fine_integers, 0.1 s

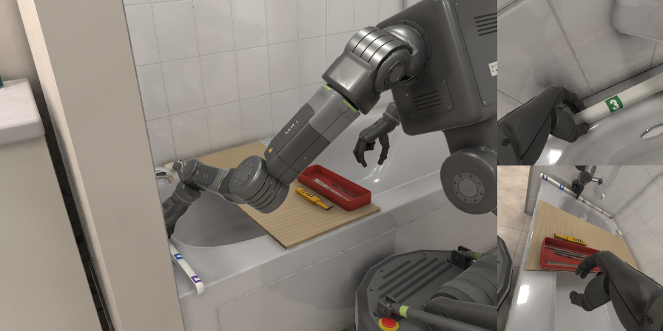R 388 -106 114, 0 0 -100, 58 81 0, 34, tips 15 22 124, 23 71 125, 6 71 125, -10 40 66, -21 40 59. L 596 536 16, 24 4 -97, -4 -100 -5, 17, tips 15 -29 124, 24 -61 125, 6 -61 125, -10 -40 60, -21 -40 55. Base. Camera -392 860 660, 77 -50 -41, -57 -82 -8
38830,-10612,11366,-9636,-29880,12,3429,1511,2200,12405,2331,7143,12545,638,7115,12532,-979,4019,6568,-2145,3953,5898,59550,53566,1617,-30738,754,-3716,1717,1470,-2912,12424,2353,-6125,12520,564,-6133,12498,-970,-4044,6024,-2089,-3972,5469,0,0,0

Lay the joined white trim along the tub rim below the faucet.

38819,-10610,11369,-9633,-29875,-7,3455,1446,2207,12407,2334,7137,12547,636,7110,12535,-982,4017,6576,-2119,3945,5830,61964,53310,1559,-30709,642,-3719,192,1522,-3762,12223,2304,-5723,12367,569,-5731,12346,-978,-4055,5893,-2063,-3965,5377,3,0,0
